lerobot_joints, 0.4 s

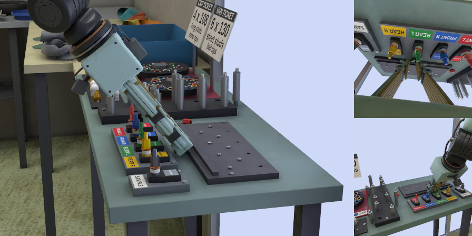R joints 22 39 118 -81 36 143, 643 -460 834, -1 -62 -79, 100 -3 1, 21. Torso joints 18. Camera -410 -229 1208, 93 -20 -29, -21 -98 0
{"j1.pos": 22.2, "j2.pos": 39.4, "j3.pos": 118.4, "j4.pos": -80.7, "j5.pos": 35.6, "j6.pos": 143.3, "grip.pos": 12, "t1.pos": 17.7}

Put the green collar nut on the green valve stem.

{"j1.pos": 23.7, "j2.pos": 38.2, "j3.pos": 114.6, "j4.pos": -72.3, "j5.pos": 37.1, "j6.pos": 134.6, "grip.pos": 10, "t1.pos": 17.8}
